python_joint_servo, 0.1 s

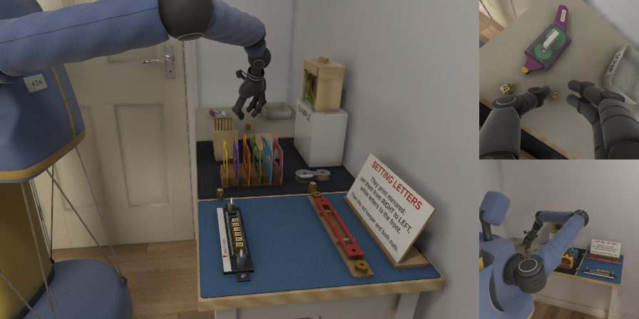R joints 103 3 -104 85 -48 27 136, 727 338 70, -17 47 -87, 72 66 21, 29, tips 0 -26 177, 15 25 178, -15 25 178. Torso joints 535. Base. Camera 793 -1012 481, -6 91 -41, 100 7 0
arm.servo_j([1.805, 0.055, -1.822, 1.479, -0.846, 0.463, 2.380])
arm.gripper.move(0.029)
arm.move_thumb(0.000, -0.026, 0.177)
arm.move_index(0.015, 0.025, 0.178)
arm.move_middle(-0.015, 0.025, 0.178)
torso.move(0.535)
base.move(0.000, 0.000, 0.000)

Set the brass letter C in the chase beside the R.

arm.servo_j([1.801, 0.057, -1.823, 1.481, -0.843, 0.456, 2.378])
